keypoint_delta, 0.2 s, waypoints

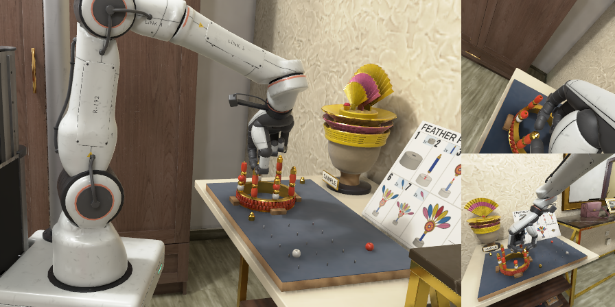R 95 404 1270, 0 100 -1, -11 1 99, 6, tips 22 45 155, 28 82 157, 9 63 99, -14 58 89, -30 58 80. Camera 527, 2 27 96, 100 -6 0

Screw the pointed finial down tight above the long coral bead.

R500500500500500507501500494t488506500i510494500m500500500r500500500l500500500
